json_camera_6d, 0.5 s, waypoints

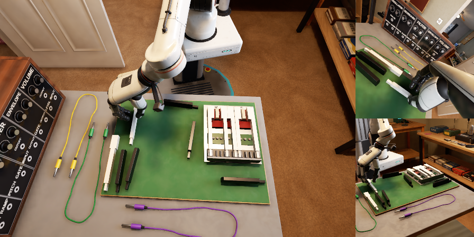R -162 -15 727, 1 47 88, -100 -2 2, 19, tips 21 46 177, 34 87 178, 9 87 178, -14 57 94, -31 55 85. Camera 1545, -3 -48 -88
{"arm": {"position": [-0.162, -0.015, 0.727], "rotation": [-0.031, 0.882, -0.471, -1.000, -0.025, 0.019], "gripper": 0.019, "thumb": [0.021, 0.046, 0.177], "index": [0.034, 0.087, 0.178], "middle": [0.009, 0.087, 0.178], "ring": [-0.014, 0.057, 0.094], "little": [-0.031, 0.055, 0.085]}}

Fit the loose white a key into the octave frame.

{"arm": {"position": [-0.161, -0.004, 0.747], "rotation": [-0.030, 0.882, -0.471, -1.000, -0.024, 0.019], "gripper": 0.019, "thumb": [0.021, 0.046, 0.177], "index": [0.034, 0.087, 0.178], "middle": [0.009, 0.087, 0.178], "ring": [-0.014, 0.057, 0.094], "little": [-0.030, 0.055, 0.085]}}
